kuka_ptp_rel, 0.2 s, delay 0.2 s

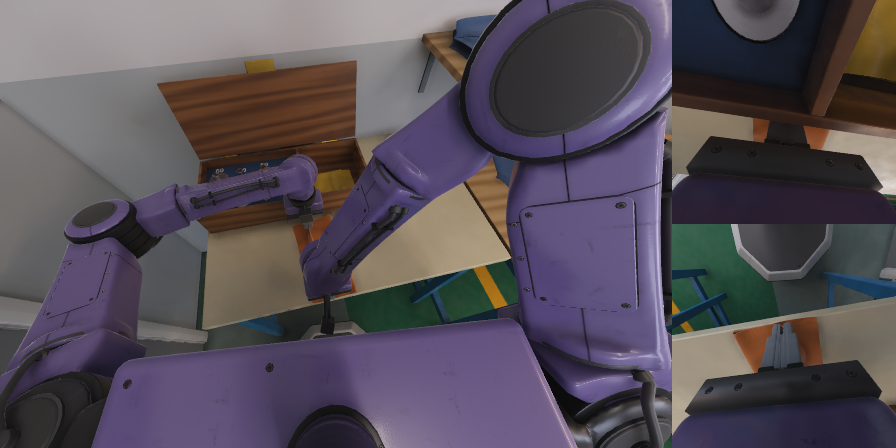R joints 142 -13 49 131 -50 -29 103, 250 -2 24, 0 -1 -100, -12 99 -1, 2. L joints 77 27 90 99 -70 -104 -68, 461 44 23, 0 0 -100, 12 -99 0, 2. Torso joints 698. Base. Head -6 60. Camera 116 -7 607, 50 -5 -87, -10 -100 0

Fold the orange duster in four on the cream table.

R: PTP_REL {A1 -0.34, A2 -1.17, A3 -0.52, A4 -0.40, A5 -0.64, A6 1.07, A7 0.25}
R: GRIP(0.0)
L: PTP_REL {A1 -0.49, A2 0.17, A3 -0.23, A4 -0.13, A5 -0.76, A6 0.62, A7 -0.49}
L: GRIP(0.0)
